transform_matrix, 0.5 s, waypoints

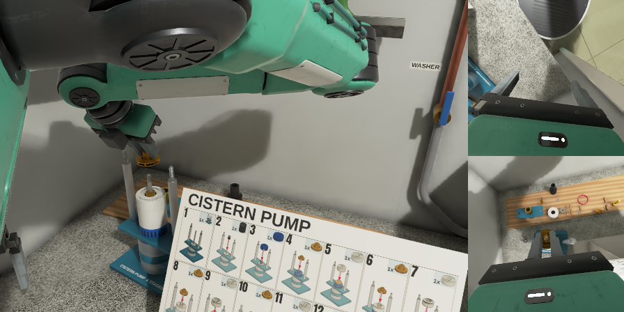R 466 -285 1074, 41 -40 -82, -70 -72 0, 16. L 347 3 942, 0 0 -100, 0 100 0, 110. Base. Camera -203 -198 1402, 83 -32 -46, -36 -93 0
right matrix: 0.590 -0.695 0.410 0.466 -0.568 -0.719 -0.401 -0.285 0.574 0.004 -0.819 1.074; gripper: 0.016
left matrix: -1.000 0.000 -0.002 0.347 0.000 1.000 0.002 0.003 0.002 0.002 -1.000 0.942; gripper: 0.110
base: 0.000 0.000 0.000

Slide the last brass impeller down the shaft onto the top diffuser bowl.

right matrix: 0.587 -0.700 0.407 0.463 -0.572 -0.714 -0.405 -0.284 0.574 0.005 -0.819 1.053; gripper: 0.000
left matrix: -1.000 0.000 -0.002 0.347 0.000 1.000 0.001 0.003 0.002 0.001 -1.000 0.942
